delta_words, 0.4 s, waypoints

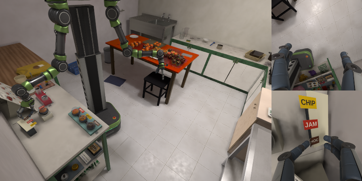R -836 922 748, -24 86 -46, -46 -51 -72, 37, tips 0 -28 146, 12 27 147, -12 27 147. L 319 854 1339, 3 100 -1, 32 -2 -95, 126, tips 0 75 145, 12 -74 147, -12 -74 147. Base. Camera 1022, 3 63 78, 100 -5 0

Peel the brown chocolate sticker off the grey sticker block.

R right 2 down 5 away 6 close 19t500510500i500490500m500490500 L right 0 tipaway 0 B500500500
